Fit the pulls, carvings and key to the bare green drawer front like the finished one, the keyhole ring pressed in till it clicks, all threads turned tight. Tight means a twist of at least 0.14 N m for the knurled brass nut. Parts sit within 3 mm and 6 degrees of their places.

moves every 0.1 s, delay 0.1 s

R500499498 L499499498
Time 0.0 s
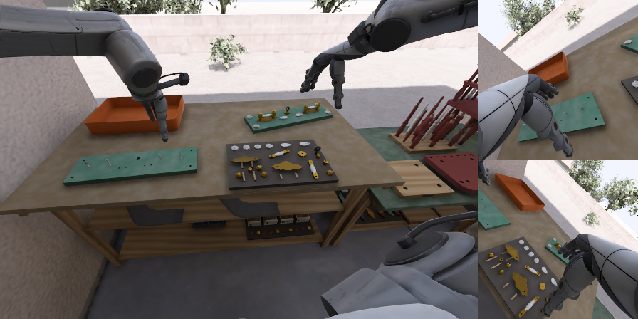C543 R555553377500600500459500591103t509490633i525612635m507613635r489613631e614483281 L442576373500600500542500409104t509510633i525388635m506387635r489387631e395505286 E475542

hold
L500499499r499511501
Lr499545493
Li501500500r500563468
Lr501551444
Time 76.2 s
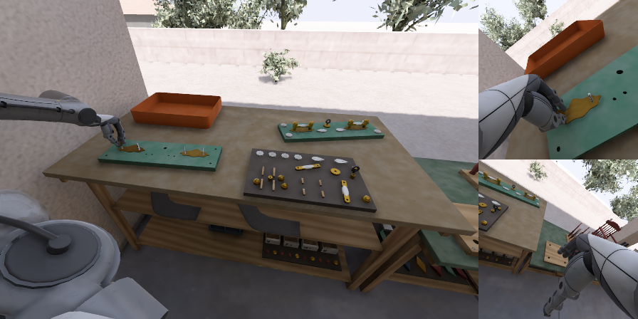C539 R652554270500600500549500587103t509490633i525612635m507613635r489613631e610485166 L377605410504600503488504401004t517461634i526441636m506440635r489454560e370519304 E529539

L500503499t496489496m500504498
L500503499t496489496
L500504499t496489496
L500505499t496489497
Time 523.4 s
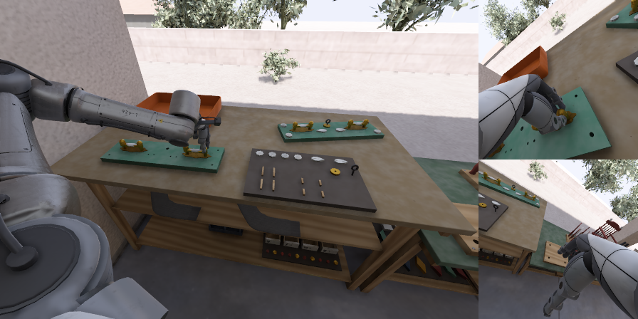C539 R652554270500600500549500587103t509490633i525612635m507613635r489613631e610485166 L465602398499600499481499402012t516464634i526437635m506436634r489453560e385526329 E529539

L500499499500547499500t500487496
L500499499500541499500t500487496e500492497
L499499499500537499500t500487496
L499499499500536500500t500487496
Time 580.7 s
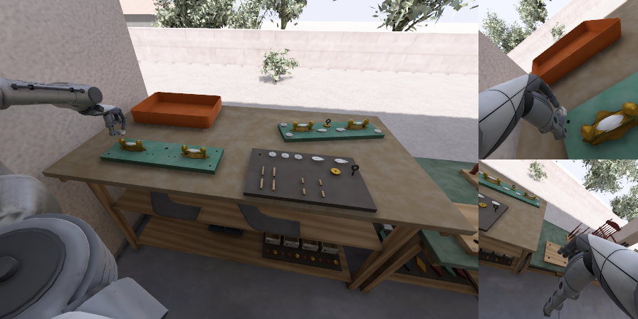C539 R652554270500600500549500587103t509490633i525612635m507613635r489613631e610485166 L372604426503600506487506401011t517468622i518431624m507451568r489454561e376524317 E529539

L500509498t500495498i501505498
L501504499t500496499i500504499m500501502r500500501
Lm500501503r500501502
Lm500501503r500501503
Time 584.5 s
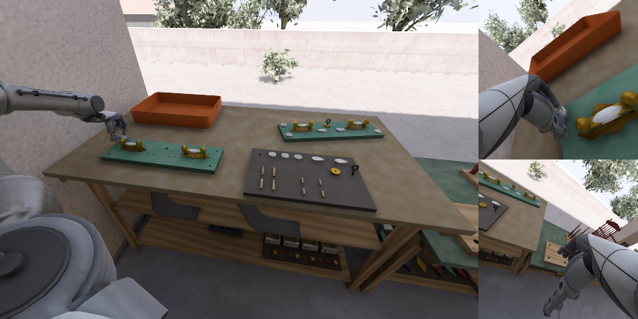C539 R652554270500600500549500587103t509490633i525612635m507613635r489613631e610485166 L371608425503600507487507401010t517468622i518431624m507452573r489455564e376524318 E529539

L500504499
L501504499
L501503499
L500502499
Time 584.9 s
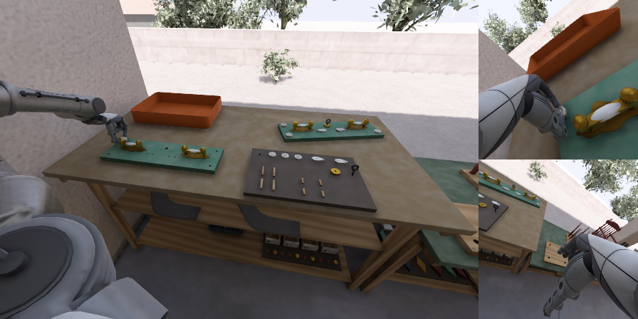C539 R652554270500600500549500587103t509490633i525612635m507613635r489613631e610485166 L371610425503600507487507401010t517468622i518431624m507452573r489455564e377525319 E529539

L500498499
Lt500497499i501504498r500501501
hold
hold
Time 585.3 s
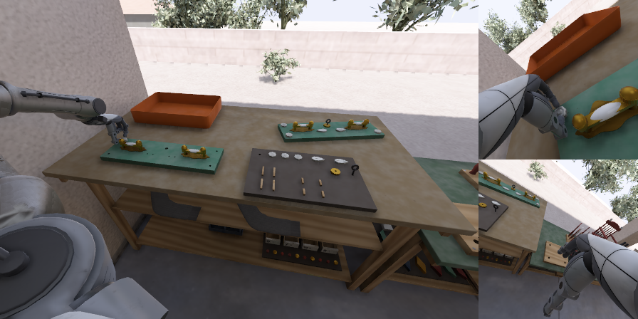C539 R652554270500600500549500587103t509490633i525612635m507613635r489613631e610485166 L371610425503600507487507401010t517468622i518431624m507452573r489455565e377525319 E529539

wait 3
L500499498
hold
hold
L500500499
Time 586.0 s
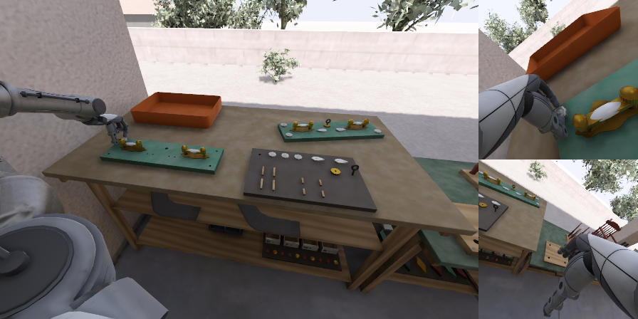C539 R652554270500600500549500587103t509490633i525612635m507613635r489613631e610485166 L371610425503600507487507401010t517468622i518431624m507452573r489456565e377525319 E529539

L500501499
hold
Lt500496499
Lt500496499i501505498
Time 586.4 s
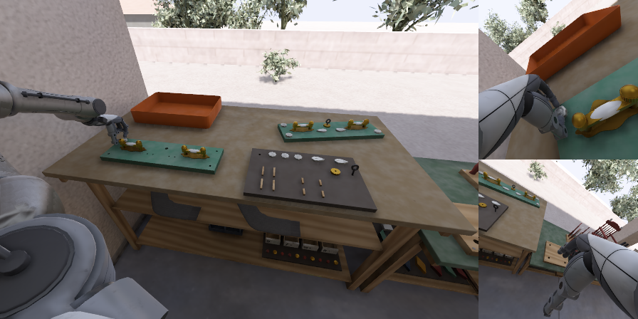C539 R652554270500600500549500587103t509490633i525612635m507613635r489613631e610485166 L371611425503600507487507401010t517468622i518431624m507452573r489456565e377525319 E529539

Lt500495499m500500499r500499499
Lt500496499
Lt500499500i500502500
Lt500501500i500499500m500500501r500501501
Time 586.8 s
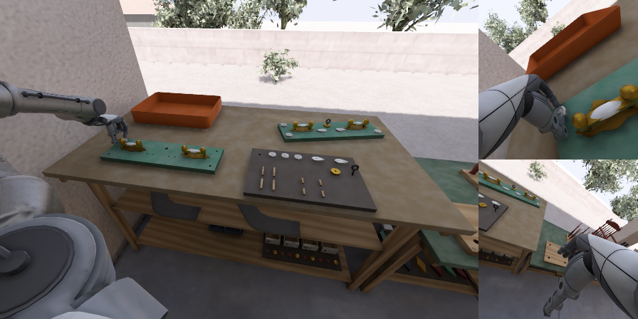C539 R652554270500600500549500587103t509490633i525612635m507613635r489613631e610485166 L371611425503600507487507401010t517468622i518431624m507452572r489455564e377525319 E529539

hold
Lt500502500i500498500
hold
Lt499503500i499497500m500500501r500500501
Lt499505500i499495500m500501504r500500503
Lm500501505r500501504
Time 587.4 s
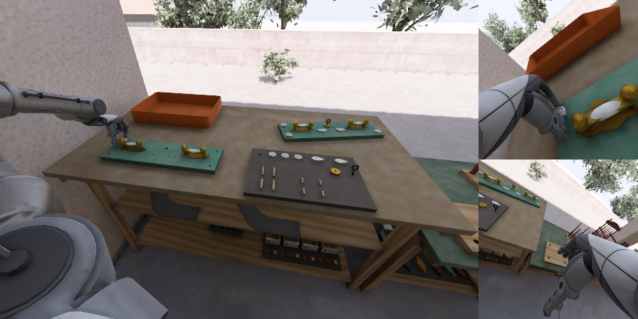C539 R652554270500600500549500587103t509490633i525612635m507613635r489613631e610485166 L371611425503600507487507401015t516471622i518427624m507452574r489456566e377525319 E529539

Li500498500m500500505r500501504
Lr500500503
L500492499m500500502
L501484499r500500501
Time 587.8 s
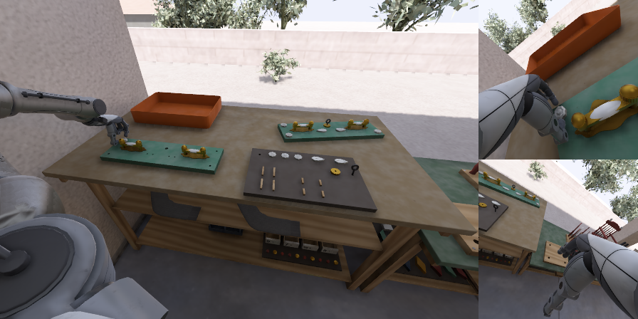C539 R652554270500600500549500587103t509490633i525612635m507613635r489613631e610485166 L371611425503600506487507401020t516474622i517424624m507453579r489457570e377525319 E529539

L505472498
L512463496
L526464494
L540472493499500500500
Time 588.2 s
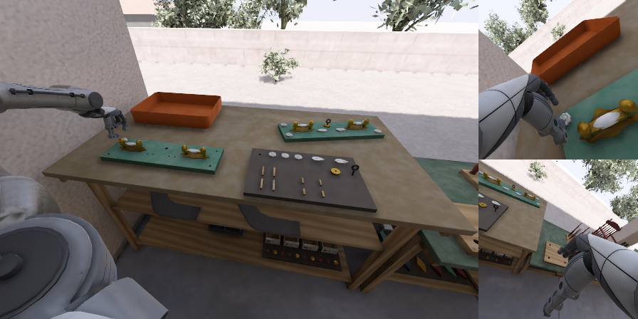C539 R652554270500600500549500587103t509490633i525612635m507613635r489613631e610485166 L375599425503600507487507401020t516474622i517424624m507453580r489457571e373523312 E529539

L550482492
L554491491499501500500
L555497491
L555499491
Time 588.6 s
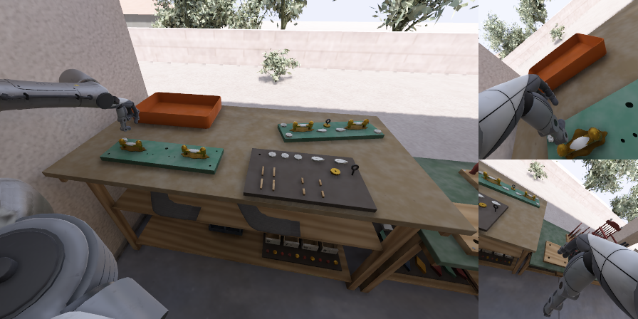C539 R652554270500600500549500587103t509490633i525612635m507613635r489613631e610485166 L396592422502600505486506401020t516474622i517424624m507453580r489457571e372522310 E529539

L554499490499500500500
L554499490
L554499491
L554499491499501500500
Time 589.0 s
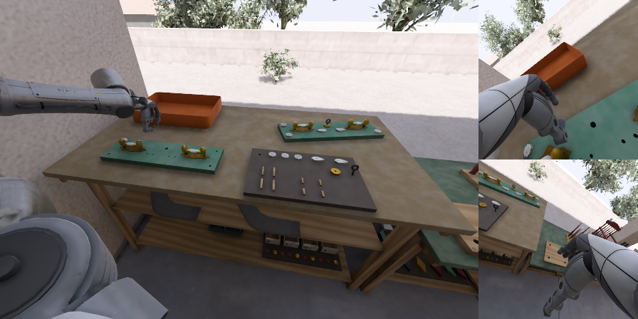C539 R652554270500600500549500587103t509490633i525612635m507613635r489613631e610485166 L419592418502600505486505401020t516474622i517424624m507453580r489457571e375522314 E529539

L554499490
L554499490e517496521
L554499491
L554498491
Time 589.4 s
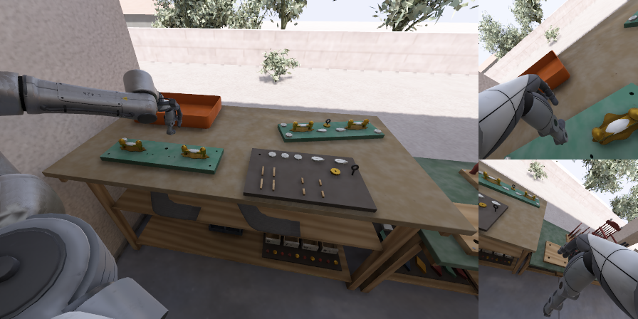C539 R652554270500600500549500587103t509490633i525612635m507613635r489613631e610484166 L442592414501600504486504401020t516474622i517424624m507453580r489457571e381521323 E529539

L554500490499501500500
L554499491
L554499491499500500500
L554499491499500500500
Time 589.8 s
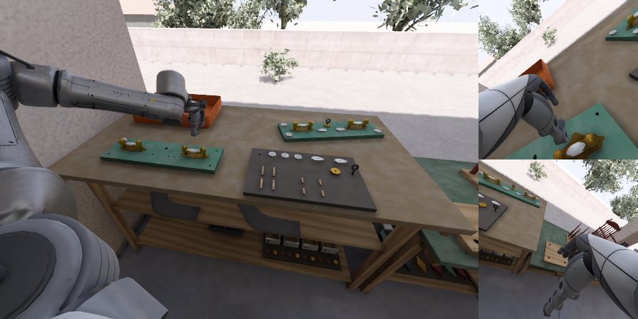C539 R652554270500600500549500587103t509490633i525612635m507613635r489613631e610484166 L466592411501600503485503401020t516474622i517424624m507453580r489457571e392520334 E529539

L554499491e536497527
L554499490e538495525
L553499490499501500500
L553499491
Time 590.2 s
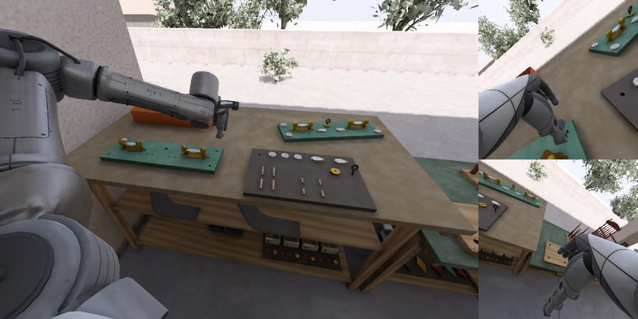C539 R652554270500600500549500587103t509490633i525612635m507613635r489613631e610484166 L489592407501600502485502401020t516474622i517424624m507453580r489457571e408519344 E529539

L553499491
L553499491e547499519
L553500491500500500500e549497516
L552503491
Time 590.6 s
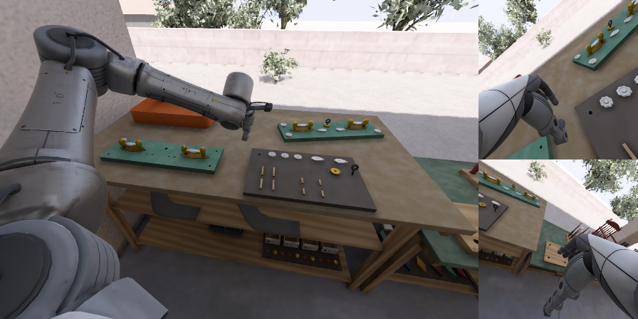C539 R652554270500600500549500587103t509490633i525612635m507613635r489613631e609484166 L512593403500600501484501401020t516474622i517424624m507453580r489457571e427518352 E529539

L540511493500500500500
L527518495
L512518497500501500500
L503514499
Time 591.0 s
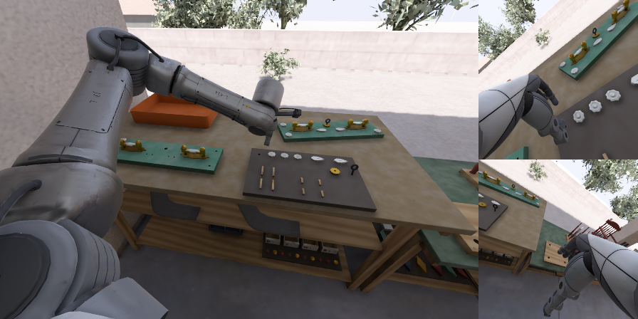C539 R652554270500600500549500587103t509490633i525612635m507613635r489613631e609484166 L528598401500600500484500401020t516474622i517424624m507453580r489457571e439522356 E529539

L498508499
hold
hold
hold
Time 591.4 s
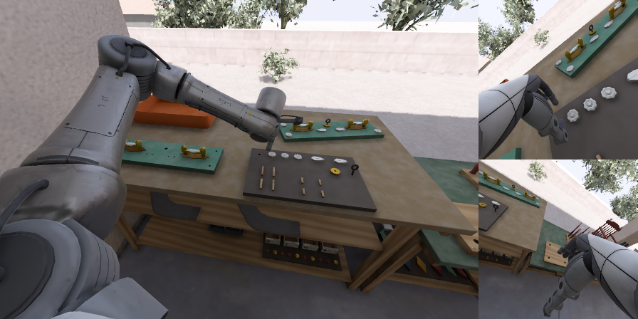C539 R652554270500600500549500587103t509490633i525612635m507613635r489613631e609484166 L528601401500600500484500401020t516474622i517424624m507453580r489457571e439523357 E529539

hold
L499500500
L498500500
L498500500
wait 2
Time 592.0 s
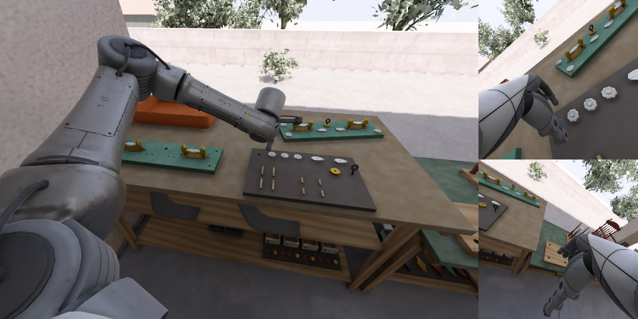C539 R652554270500600500549500587103t509490633i525612635m507613635r489613631e609484166 L527601401500600500484500401020t516474622i517424624m507453580r489457571e439523357 E529539

L503503499t500501500i500499500
L507508498
L508517498e513509504
L506524499500501500500e511512504
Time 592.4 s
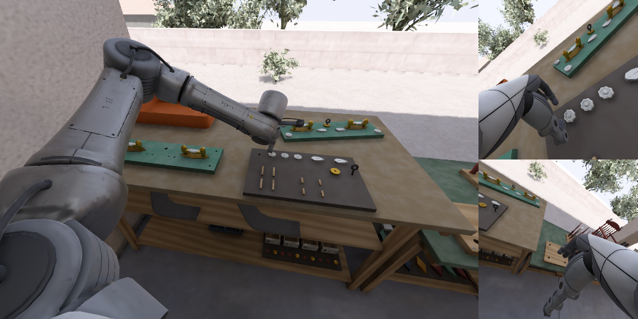C539 R652554270500600500549500587103t509490633i525612635m507613635r489613631e609484166 L530606400500600500484500401021t515475622i517423624m507453580r489457571e442526358 E529539

L503521499
L500514499
L499506499
L499502500
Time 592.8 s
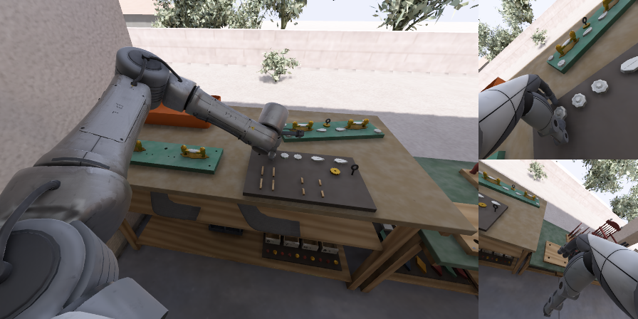C539 R652554270500600500549500587103t509490633i525612635m507613635r489613631e609484166 L531612400499600500483500402021t515475622i517423624m507453580r489457571e444529358 E529539

hold
hold
hold
Lt500497500i500504500
Lt501495500i500505500
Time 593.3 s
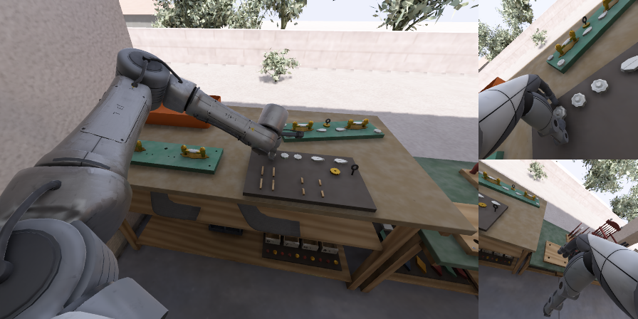C539 R652554270500600500549500587103t509490633i525612635m507613635r489613631e609484166 L531613400500600500483500402020t516475622i517424624m507453580r489457571e444529359 E529539

Li501505500
Lt501495500i501506500
Lt501495500i501506500
Lt500499500i500502499
